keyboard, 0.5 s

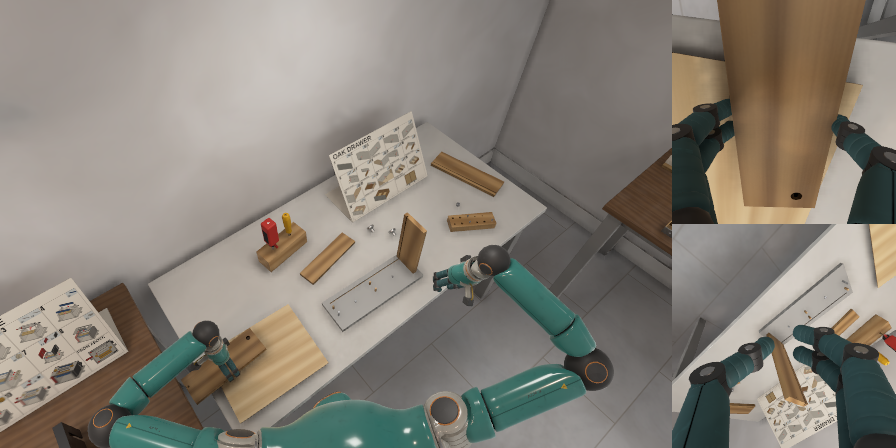R 289 1069 582, -26 94 24, -96 -26 -3, 17, tips 0 -18 146, 12 17 146, -12 16 147. L -378 1359 465, -1 100 -1, -66 0 75, 88, tips 0 53 146, 12 -52 147, -12 -52 147. Base. Camera 1403, -1 80 60, 100 2 0

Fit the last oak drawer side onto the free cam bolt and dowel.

L> d40 r59 w23 k11 q15 l9 x15
